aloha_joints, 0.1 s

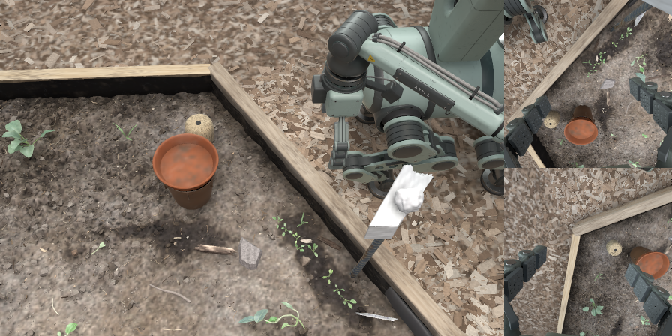R joints 99 22 -89 78 97 -97 56, 611 -58 419, 0 0 -100, 0 100 0, 116. L joints 72 80 -66 120 91 -98 38, 430 361 352, 0 0 -100, 2 100 0, 116. Torso joints 34. Camera 594 899 1105, -2 -54 -84, -100 4 0
[1.259, 1.398, -1.144, 2.087, 1.583, -1.702, 0.660, 1.00, 1.731, 0.383, -1.545, 1.353, 1.698, -1.685, 0.980, 1.00, 0.034]

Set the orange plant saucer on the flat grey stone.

[1.306, 1.314, -1.244, 2.041, 1.524, -1.679, 0.665, 1.00, 1.732, 0.383, -1.545, 1.353, 1.698, -1.686, 0.979, 1.00, 0.034]
